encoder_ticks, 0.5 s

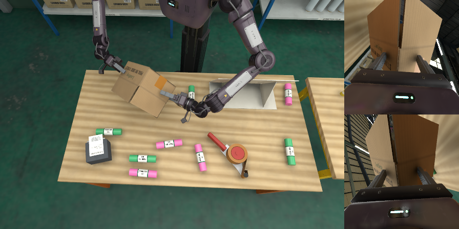R joints 41 64 -85 88 4 57 -21, 452 -153 209, 16 98 -6, -35 0 -94, 88. L joints 29 55 -53 86 -34 53 -40, 475 115 243, 9 -100 -4, 34 -1 94, 85. Torso joints 845. Base. Camera 898 418 1153, -35 -21 -91, -51 86 -1
2512,2777,1078,3051,2098,2695,1807,88,2378,2672,1439,3029,1662,2656,1590,85,845,0,0,2048

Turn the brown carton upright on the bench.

2613,2676,959,2910,2129,2837,1527,86,2558,2633,1206,2920,1658,2801,1237,84,845,0,0,2048
